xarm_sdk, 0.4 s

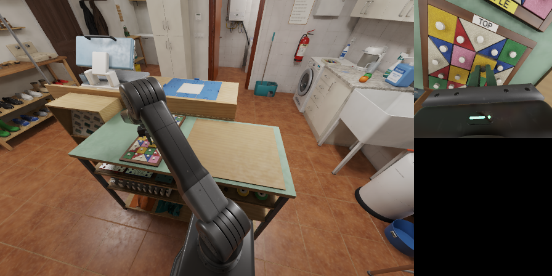R 489 476 41, 0 -1 -100, 43 -90 1, 12. Base. Head 11 42. Camera -87 19 666, 73 14 -67, 20 -98 0
arm.set_servo_cartesian([488.8, 475.7, 41.1, 179.7, 0.3, 25.6])
arm.set_gripper_position(94)
base.move(0.0, 0.0, 0.0)
head.move(11.3, 41.9)

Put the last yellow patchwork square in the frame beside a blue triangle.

arm.set_servo_cartesian([488.1, 475.9, 29.0, 179.8, 0.2, 25.5])
arm.set_gripper_position(1)
base.move(0.0, 0.1, 0.0)
